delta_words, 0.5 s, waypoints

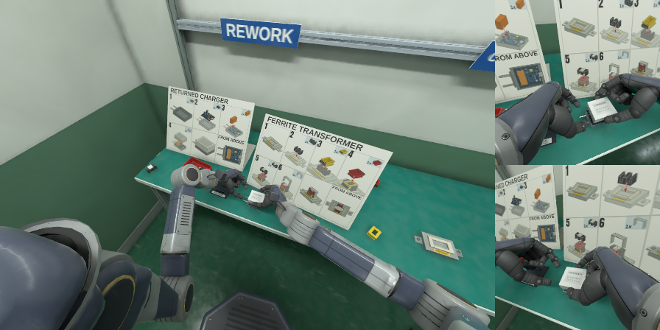R 39 595 365, -69 67 29, 39 0 92, 25, tips 15 20 124, 16 74 125, 7 45 63, -10 43 56, -22 41 51. L -19 585 389, 54 82 -21, -37 0 -93, 18, tips 15 -24 125, 15 -70 125, 6 -44 74, -10 -40 66, -22 -39 59. Base. Head 14 48. Camera 642, 0 75 67, 100 0 0

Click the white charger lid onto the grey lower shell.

R left 4 down 19 away 1 tipaway 0 close 15t504529492i503471492m500500500r500499500l501499501 L right 0 close 1t500500500i500500500m500500500r500500500l500500499 B500500500 E499500
